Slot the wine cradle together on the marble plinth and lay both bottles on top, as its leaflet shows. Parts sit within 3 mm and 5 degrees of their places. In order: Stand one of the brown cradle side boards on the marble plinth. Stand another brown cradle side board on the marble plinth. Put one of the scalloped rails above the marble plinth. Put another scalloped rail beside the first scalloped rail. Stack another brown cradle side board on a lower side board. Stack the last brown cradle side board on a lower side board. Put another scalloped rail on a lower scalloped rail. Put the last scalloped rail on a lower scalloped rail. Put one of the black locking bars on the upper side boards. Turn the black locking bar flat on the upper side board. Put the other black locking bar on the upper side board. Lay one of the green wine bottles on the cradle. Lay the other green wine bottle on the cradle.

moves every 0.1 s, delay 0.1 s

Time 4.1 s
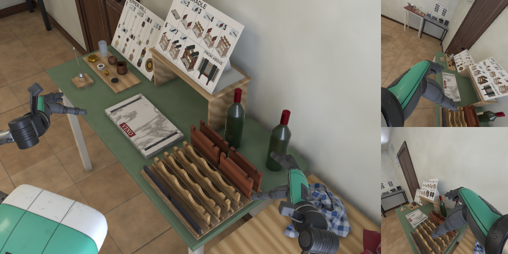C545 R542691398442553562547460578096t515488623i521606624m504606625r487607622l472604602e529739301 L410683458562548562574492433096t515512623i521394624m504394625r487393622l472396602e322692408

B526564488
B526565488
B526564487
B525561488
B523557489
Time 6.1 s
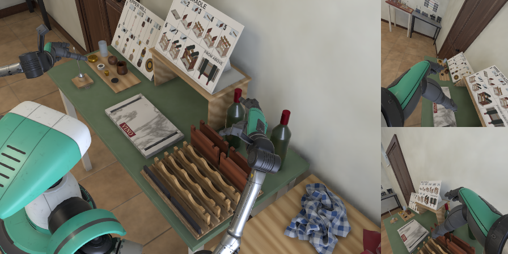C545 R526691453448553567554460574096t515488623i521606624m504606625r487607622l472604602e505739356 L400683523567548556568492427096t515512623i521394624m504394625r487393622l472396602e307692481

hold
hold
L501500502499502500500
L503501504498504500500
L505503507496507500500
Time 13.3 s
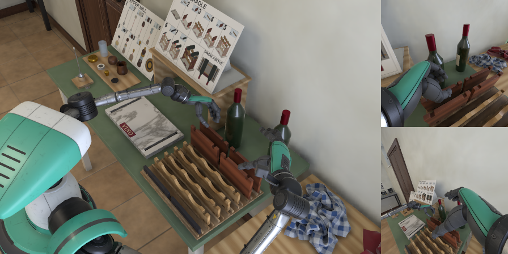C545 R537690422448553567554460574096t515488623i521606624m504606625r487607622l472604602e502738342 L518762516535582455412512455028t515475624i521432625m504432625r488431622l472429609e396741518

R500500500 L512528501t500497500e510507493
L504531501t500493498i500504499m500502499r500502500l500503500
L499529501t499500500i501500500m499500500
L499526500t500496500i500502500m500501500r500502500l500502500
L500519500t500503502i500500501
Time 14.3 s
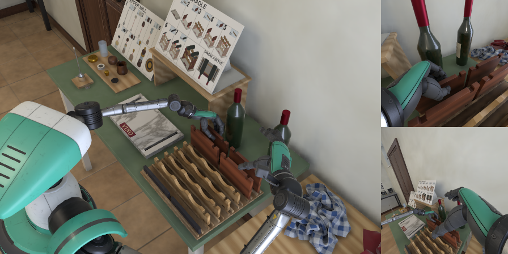C545 R537691422448553567554460574096t515488623i521606624m504606625r487607622l472604602e502738341 L522782517535583455411514457014t516466623i521438625m504435625r488435622l472433609e400748514

Li500504500m500506499r500505500l500506500
Lm500506500r500505500
Li500504500m500505500r500505500l500506500
Li500505500m500505500r500505500l500506500
Lm500505500r500505500l501506500
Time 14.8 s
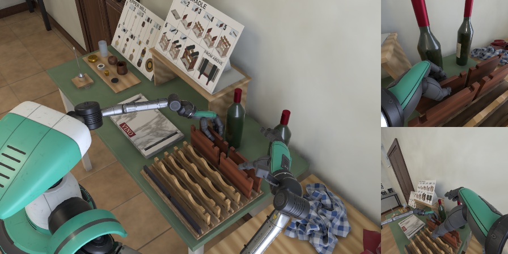C545 R537691422448553567554460574096t515488623i521606624m504606625r487607622l472604602e502738341 L522782517535583455411514457014t515470625i521441625m504441625r488441622l472439609e400748514

Li500505500m500505500r500505500l501506500
Li500500499m500505500r500505500
Lt500493498i500502499m500500499r500505500l500503500
Lt501486496i499505498m500500498
Lt501481494i499509497m500502498
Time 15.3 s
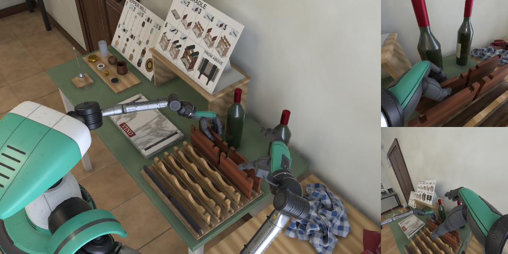C545 R537691422448553567554460574096t515488623i521606624m504606625r487607622l472604602e502738341 L522782517535583455411514457010t515471625i521444625m504447625r488449622l473447610e400748514

Li499510496m500504498
Li500511496m500505498r500503498
hold
hold
hold
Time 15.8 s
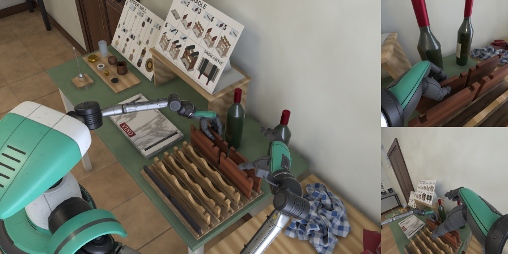C545 R537691422448553567554460574096t515488623i521606624m504606625r487607622l472604602e502738341 L522782517535583455411514457007t516468624i522444625m504447624r487450621l472448610e400748514

hold
hold
L499498500
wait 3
L500493500
L500486499
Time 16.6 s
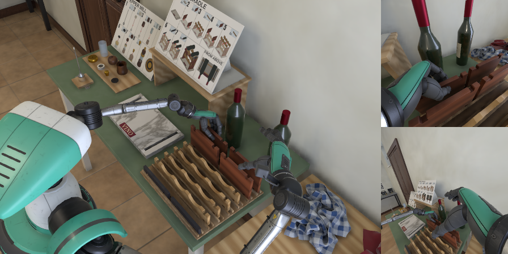C545 R537691422448553567554460574096t515488623i521606624m504606625r487607622l472604602e502738341 L522782517535583455411514457007t516468624i522444625m504447624r487450621l472448610e400748514

L500479499
L499475500
L499469501
L498463501
L495455502501498500500e496478508
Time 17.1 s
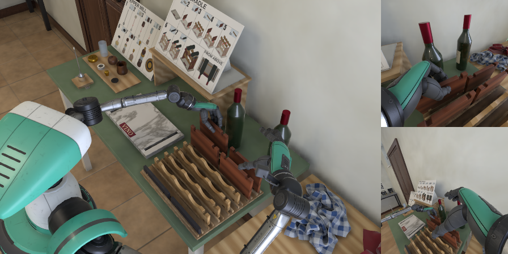C545 R537691422448553567554460574096t515488623i521606624m504606625r487607622l472604602e502738341 L522769517535582455411514456007t516468624i522444625m504447624r487450621l472448610e400744516

L490448505501496500500t500483495m501503499
L483447511502493500500
L477451515503490500500
L470458520504487500500
L464466523504484500500
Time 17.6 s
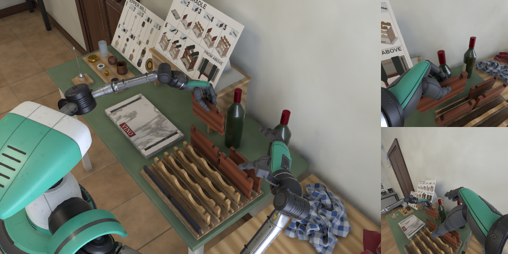C545 R537691422447553567554460574096t515488623i521606624m504606625r487607622l472604602e502738342 L515744523540584464417516446007t516468624i522444625m505447625r487450621l472448610e394733521

L461477526505482500500
L460486526505482500500e463492508
L459494527505482501500e464493506
L459500527505482501500e465496504
L460506527505482501500
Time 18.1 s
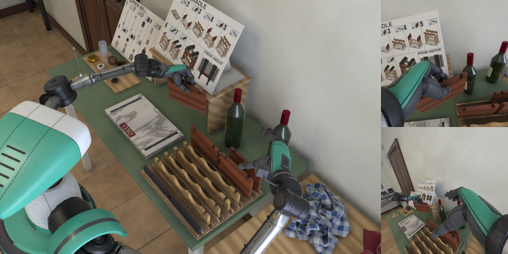C545 R537690422447553567554460574096t515488623i521606624m504606625r487607622l472604602e502738341 L494735538549586486439522424007t516468624i522444625m505447625r487450621l472448610e376727526

L461508527505482500500
L461511527506481500500
L460514527506481501500
L461517527505482501500
L461519528505482501500
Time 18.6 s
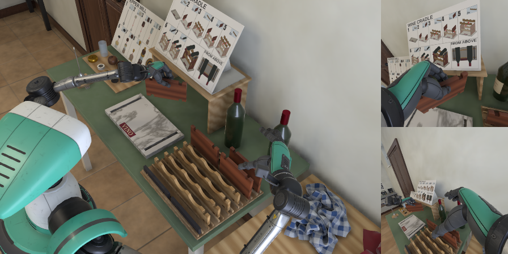C545 R537691422447553567554460574096t515488623i521606624m504606625r487607622l472604602e502738341 L474740554550586512468531411007t516468624i522444625m505447625r487450621l472448610e359728526

L461522528505481501500
L461523527505481500500
L461525527505481500500e481501495
L461526527505481501500i498511496r501503499e485500496
L462527527506482501500
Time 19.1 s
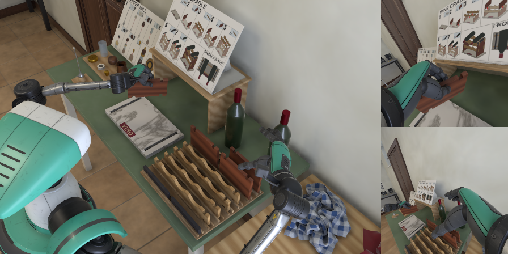C545 R537690422448553567554460574096t515488623i521606624m504606625r487607622l472604602e502738341 L453752569542583535499540408007t516468624i522444625m505447625r487450621l472448610e348730524

L463529527506482500500
L465530526505482500500
L467530524504483500500
L473528520504486500500
L479525515503490501500
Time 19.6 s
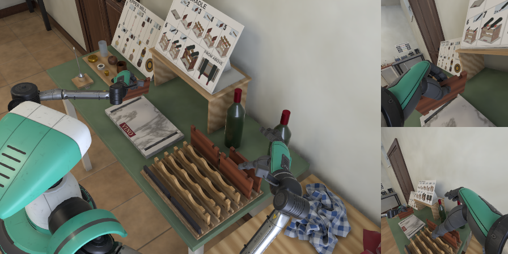C545 R537691422448553567554460574096t515488623i521606624m504606625r487607622l472604602e502738342 L434768584529579554527547416007t516468624i520444626m505447625r488451621l472448610e343732522

L488519508502494501500
L496513502
L500506499
hold
hold
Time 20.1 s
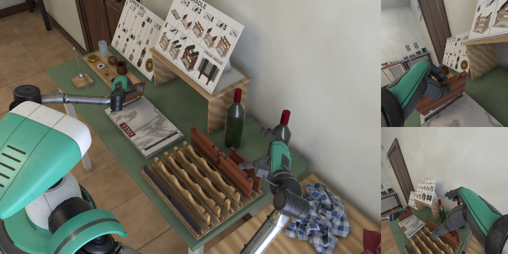C545 R537691422448553567554460574096t515488623i521606624m504606625r487607622l472604602e502738342 L430775587524578558533550420007t516468624i520444626m505447625r488451621l472448610e344735522

Lt499484495
hold
hold
L499503500500499501500
L499507499500499503500
L499509499500499504500
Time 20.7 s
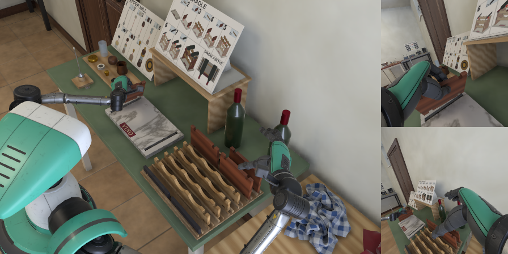C545 R537691422448553567554460574096t515488623i521606624m504606625r487607622l472604602e502738342 L430776587523578558533550420007t515468624i520444625m505447625r488451621l472448610e344735522

L500508500500499504500
L501505500500499503500
L503502501
L503500502
L503500501
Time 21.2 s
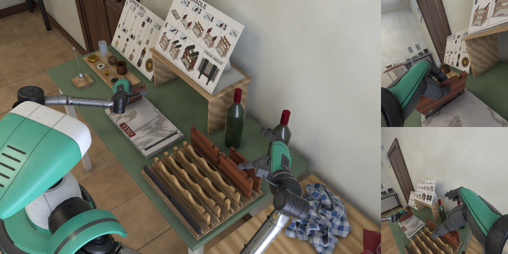C545 R537691422448553567554460574096t515488623i521606624m504606625r487607622l472604602e502738342 L430780587518579558531552420007t515468624i520444625m505447625r488451621l472448610e347737523

L501501499501500498500
L498503497503500496500
L495505496504500495500
L495505496504499495500
L498502497501499496500t499483494m500502499
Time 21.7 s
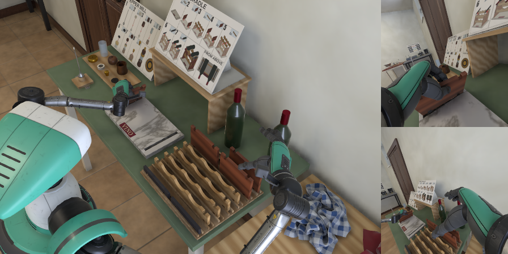C545 R537691422448553567554460574096t515488623i521606624m504606625r487607622l472604602e502738342 L430781586522576561534553422007t515468624i520444625m505447625r488451621l472448610e346737522

L502500497499498498500
L503499496497498500500
L503498497497498499500
L500496501495499497500
L496496504493500495500
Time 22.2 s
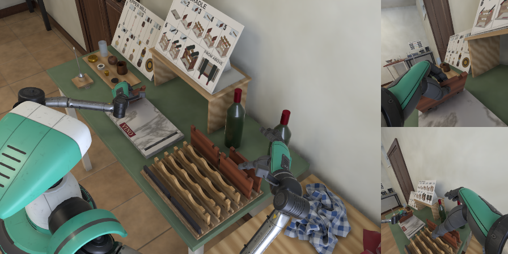C545 R537691422448553567554460574096t515488623i521606624m504606625r487607622l472604602e502738342 L430781585523576560538550422007t514468624i520445625m504447625r487450622l472448610e347738522

L494496506492501495500
L494496507492501495500
L494497507493501494500
L493498507493500494500
L493498507492500494500
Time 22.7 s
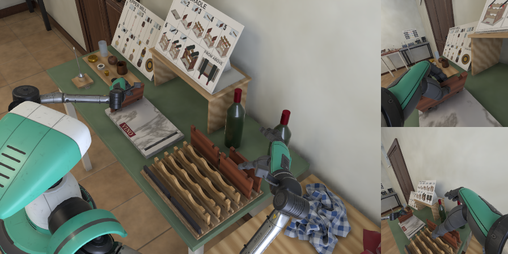C545 R537690422448553567554460574096t515488623i521606624m504606625r487607622l472604602e502738342 L428780588530581550542536416007t514468624i520445625m504447625r487450622l472448610e343735522

L493498508492500494500t501483494
L492500511491501493500
L490501513490502493500
L492502510493502495500
L495502505
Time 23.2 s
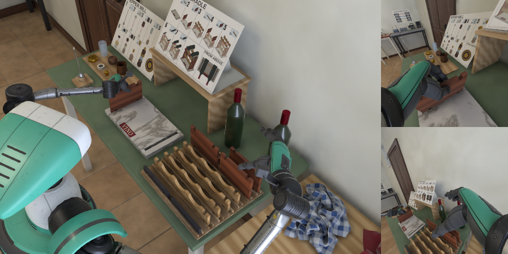C545 R537691422448553567554460574096t515488623i521606624m504606625r487607622l472604602e502738342 L425780593540584536544517412007t515468624i520445625m504447625r487450622l472448610e338732520

L498503502
L499503501
hold
hold
hold
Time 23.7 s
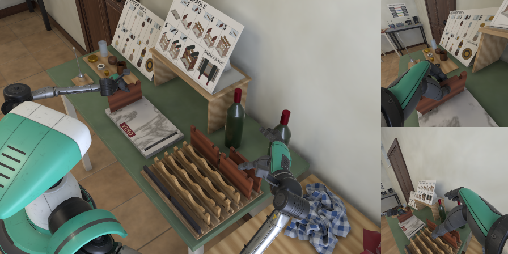C545 R537691422448553567554460574096t515488623i521606624m504606625r487607622l472604602e502738342 L423782594542584534543514411008t515469624i520444626m504447625r487451622l472448610e337731520

hold
Lt500492498i500506498m500501500r500501500
L500499500t499500500i500501500m500501500r500501500
Lt500501500i500499500m500499500r500499500l500499500
L500499500t500501500i500498500m500498500r500498500l500498500
L500498500t500501500i500498500m500497500r500497500l500497500
L499497499t500499500i500501500m500499500r500499500l500499500
L498492498t500504500i500495500m500494500r500494500l500494500
L496486496t500506500i500491500m500489500r500490500l499488500
L493477494r500485500l500487500
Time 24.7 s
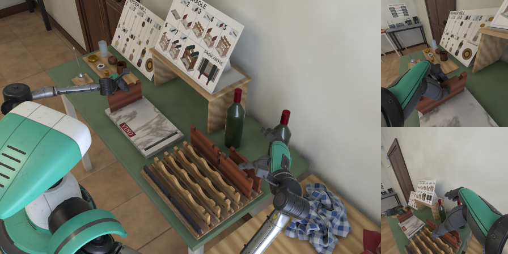C545 R537691422448553567554460574096t515488623i521606624m504606625r487607622l472604602e502738342 L423780594542584534543514411013t515471624i520442626m504443625r487447622l472445610e337731520

L492469490500501499500t500501500
L503467482500507498500t500498500l501495500
L515469474499513497500
L526475470499516496500i501500499
L531481469499518495500
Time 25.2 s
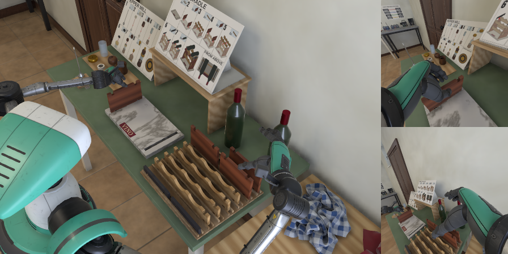C545 R537690422448553567554460574096t515488623i521606624m504606625r487607622l472604602e502738342 L424766586547583530535513407026t515474624i520433626m504433625r487433622l473431610e330726517

L534487469498519495500
L534489470499519495500
L535491470499519494500
L536493470499519494500
L536494471499519495500
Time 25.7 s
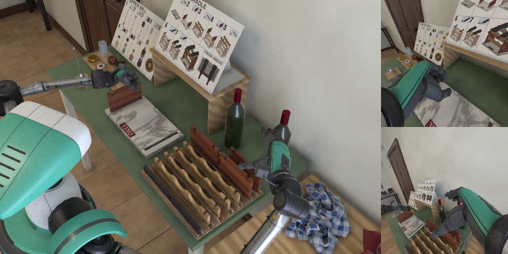C545 R537691422448553567554460574096t515488623i521606624m504606625r487607622l472604602e502738342 L442758569561579510504509401025t515473624i521433625m504433625r487432622l473431610e330725517

L536496471499519495500
L537497472498519495500e515503508
L537498472498519495500
L537497472499519494500
L537500471499519494500
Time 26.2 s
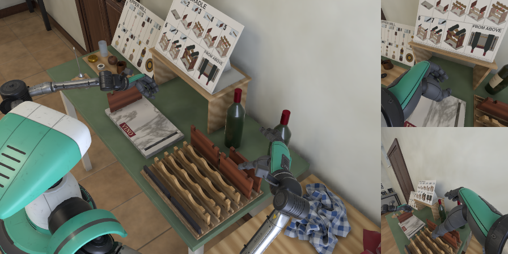C545 R537690422448553567554460574096t515488623i521606624m504606625r487607622l472604602e502738341 L461756552567573485471508405025t515473624i521433625m504433625r487432622l473431610e337728520

L538500472499518495500
L538501472499518495500
L538502472499518494500
L538503472499519494500
L539504473499519495500
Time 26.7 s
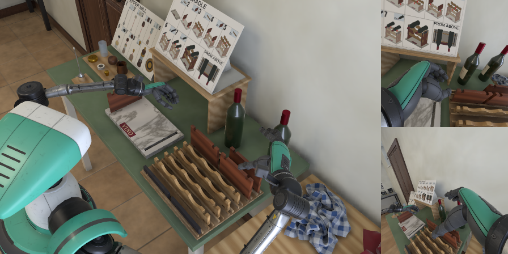C545 R537691422448553567554460574096t515488623i521606624m504606625r487607622l472604602e502738341 L481756536564566461441510420025t515473624i521433625m504433625r487432622l473431610e351733524

L539506473499518495500e538511503
L539509473499518495500
L537512474499517495500
L531516477499514496500
L523518483500510496500
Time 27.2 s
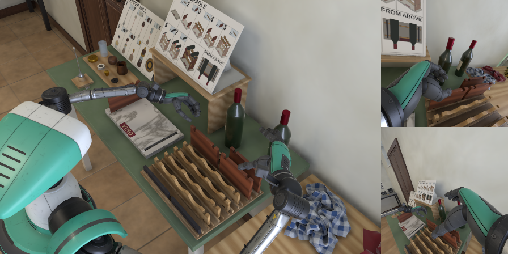C545 R537691422448553567554460574096t515488623i521606624m504606625r487607622l472604602e502738342 L501760520553559439419515444025t515473624i521433625m504433625r487432622l473431610e372741524

L513516491500506498500
L504513497
L500507500
hold
hold
